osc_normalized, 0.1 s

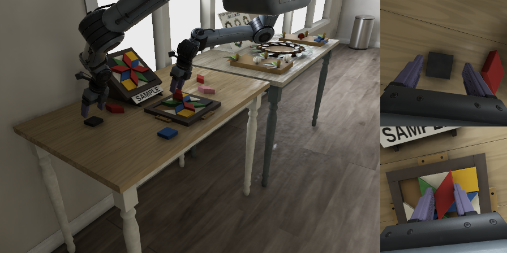R 446 -29 84, 38 3 -93, 6 -100 0, 39. L 600 325 59, 45 6 -89, 13 -99 0, 77. Base. Camera -481 926 603, 58 -66 -48, -76 -65 -2

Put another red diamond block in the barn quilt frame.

[0.000, 0.000, 0.000, 0.000, 0.000, 0.000, 0.38, 0.002, 0.006, -0.005, 0.000, 0.000, 0.000, -0.64, 0.000, 0.000, 0.000]
